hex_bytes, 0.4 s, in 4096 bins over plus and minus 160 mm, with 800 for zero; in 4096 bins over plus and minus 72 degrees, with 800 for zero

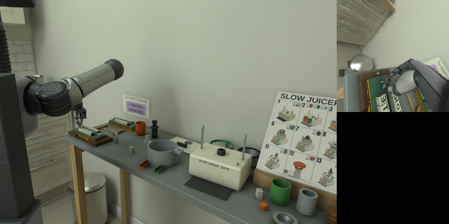R -475 428 1229, 0 100 0, 6 0 100, 12, tips 12 22 104, 12 55 105, 6 38 53, -8 36 47. Base. Camera 1331, 1 28 96, 100 -2 0

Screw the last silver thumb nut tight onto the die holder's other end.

7F87ED8328057F4800FFF800800800800800800800800800800800800800800800
